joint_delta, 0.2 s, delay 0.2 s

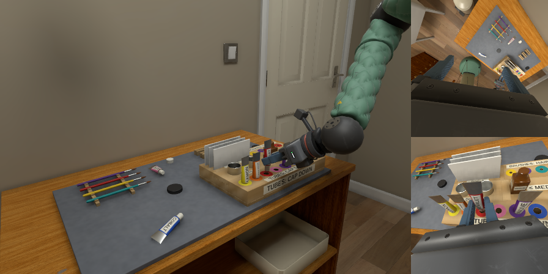R joints 49 74 -111 133 -29 -78 118, 488 -398 105, 83 -22 -51, -26 -97 -1, 22. L joints 106 20 -90 82 -76 97 -117, 841 -36 624, 0 0 -100, 0 -100 0, 110. Torso joints 873. Camera 327 302 403, 44 -84 -31, -89 -45 -3

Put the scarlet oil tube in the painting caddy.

R493492501488496501506498 L500500500500500500500500
